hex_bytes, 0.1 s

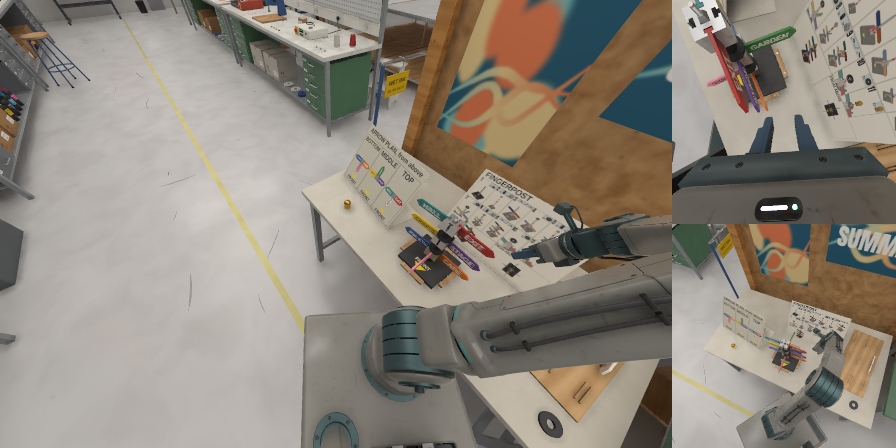R 536 564 323, -14 93 35, 94 1 33, 30. Base. Camera 834, 0 80 61, 100 0 0

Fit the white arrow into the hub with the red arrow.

73C91783A76F7CE936BAB800800800
